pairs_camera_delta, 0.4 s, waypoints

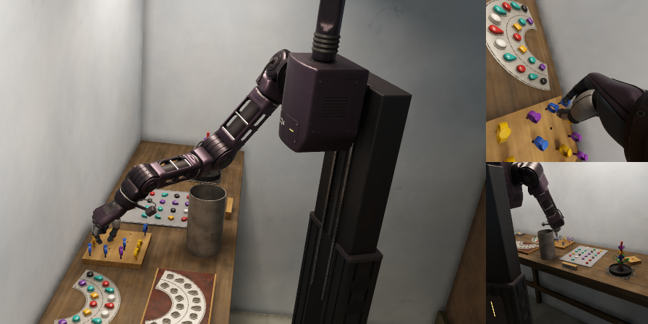R -369 207 1456, -21 81 55, -83 15 -53, 5, tips 13 26 105, 13 52 105, 6 36 62, -8 34 56, -18 33 50. Base. Camera 1740, 10 -91 -41

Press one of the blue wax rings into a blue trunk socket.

position x=+2 y=+0 z=+2 grip=+1 thumb thumb_x=+0 thumb_y=-1 thumb_z=+0 index index_x=+0 index_y=+0 index_z=+0 middle middle_x=+0 middle_y=+0 middle_z=+0 ring ring_x=+0 ring_y=+0 ring_z=+0 little little_x=+0 little_y=+0 little_z=+0 | base forward=+0 left=+0 turn_left=+0.0
